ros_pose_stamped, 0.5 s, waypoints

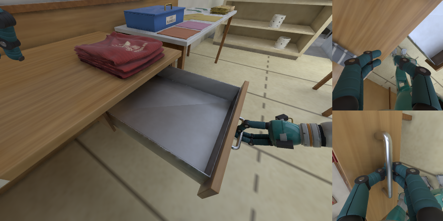R 376 -278 693, 48 64 -60, -37 -47 -80, 0, tips 0 -2 143, 12 1 144, -12 1 144. L 410 260 970, -1 -1 -100, 0 -100 1, 28, tips 0 23 146, 12 -22 147, -12 -22 147. Base. Head -5 48. Camera 187 -7 1043, 67 -6 -74, -9 -100 0
right_pose: {position: {x: 0.3757, y: -0.2778, z: 0.6929}, orientation: {x: -0.847, y: 0.287, z: -0.140, w: 0.426}}
right_gripper: {position: 0.0000}
right_thumb: {thumb_x: 0.0000, thumb_y: -0.0020, thumb_z: 0.1427}
right_index: {index_x: 0.0115, index_y: 0.0011, index_z: 0.1442}
right_middle: {middle_x: -0.0115, middle_y: 0.0011, middle_z: 0.1443}
left_pose: {position: {x: 0.4100, y: 0.2597, z: 0.9702}, orientation: {x: 1.000, y: 0.001, z: -0.004, w: 0.003}}
left_gripper: {position: 0.0283}
left_thumb: {thumb_x: 0.0000, thumb_y: 0.0232, thumb_z: 0.1458}
left_index: {index_x: 0.0115, index_y: -0.0220, index_z: 0.1466}
left_middle: {middle_x: -0.0115, middle_y: -0.0223, middle_z: 0.1468}
base: {forward: 0.0000, left: 0.0000, turn_left: 0.000}
head: {pan: -0.088, tilt: 0.838}

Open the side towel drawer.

right_pose: {position: {x: 0.3678, y: -0.2898, z: 0.6929}, orientation: {x: -0.847, y: 0.287, z: -0.140, w: 0.425}}
right_thumb: {thumb_x: 0.0000, thumb_y: 0.0176, thumb_z: 0.1300}
right_index: {index_x: 0.0115, index_y: -0.0133, index_z: 0.1360}
right_middle: {middle_x: -0.0115, middle_y: -0.0133, middle_z: 0.1361}
left_pose: {position: {x: 0.4098, y: 0.2598, z: 0.9701}, orientation: {x: 1.000, y: 0.001, z: -0.004, w: 0.003}}
left_thumb: {thumb_x: 0.0000, thumb_y: 0.0236, thumb_z: 0.1458}
left_index: {index_x: 0.0115, index_y: -0.0223, index_z: 0.1467}
left_middle: {middle_x: -0.0115, middle_y: -0.0223, middle_z: 0.1469}
base: {forward: 0.0001, left: 0.0001, turn_left: 0.000}
